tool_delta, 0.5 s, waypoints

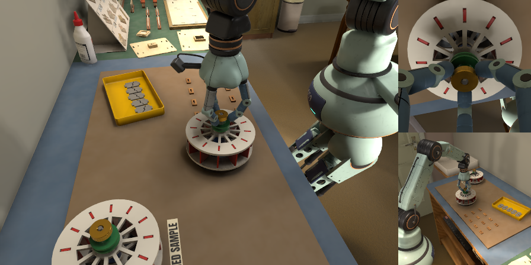R 47 356 464, 0 100 0, 59 0 81, 29, tips 0 -22 146, 19 11 146, -20 11 146. Base. Camera 487, 0 66 75, 100 0 0

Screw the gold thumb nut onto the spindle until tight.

R500500502500500463506t500497500i502501500m498501500 B500500500
